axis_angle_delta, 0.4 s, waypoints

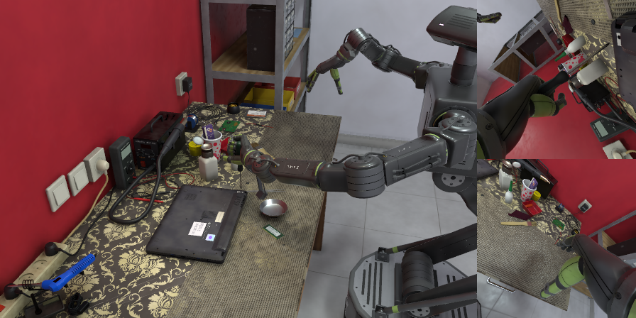R 439 -226 219, 0 0 -100, 100 0 0, 96, tips 15 -12 123, 21 106 124, 4 106 125, -13 107 122, -28 104 102. L 711 222 166, 99 -10 -8, 10 99 5, 0, tips 34 -57 113, 20 -42 65, 5 -40 64, -10 -37 60, -23 -37 55. Camera 285 1382 880, 26 -82 -52, -96 -29 -2

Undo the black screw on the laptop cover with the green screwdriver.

right position: 0.0 0.0 0.0
left position: -0.7 -2.7 -0.1; rotation: 0.01 0.03 -1.00 23.3; thumb: 0.0 0.9 0.3; index: 0.1 -0.2 -0.3; middle: 0.0 0.0 -0.1; ring: 0.0 -0.3 -0.4; little: 0.2 -0.1 -0.3
